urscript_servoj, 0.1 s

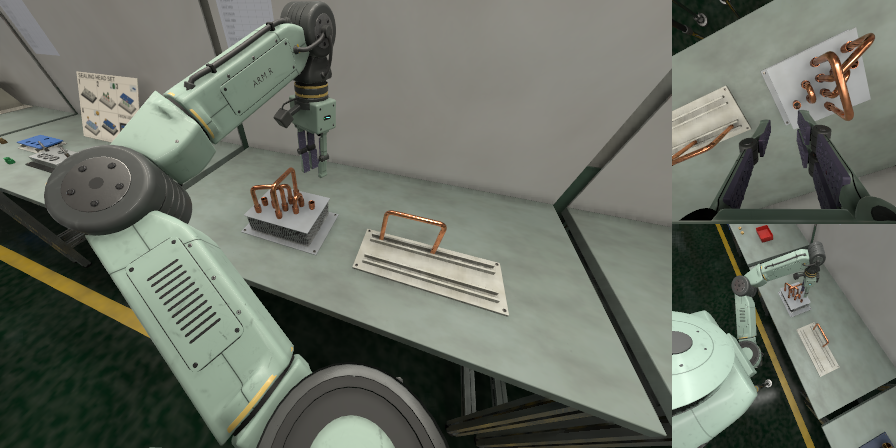R joints -64 114 71 86 -113 -110 5, 704 138 219, -1 1 -100, 58 81 1, 34. Torso joints 618. Base. Camera 237 13 492, 71 11 -70, 16 -99 0
servoj([-1.1127, 1.9846, 1.2342, 1.5006, -1.9777, -1.9172, 0.0911])
rq_move(183)
set_torso([0.618])
set_base([0.000, 0.000, 0.0000])

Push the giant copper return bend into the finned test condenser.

servoj([-1.0765, 1.9712, 1.2114, 1.5602, -1.9942, -1.9111, 0.1555])
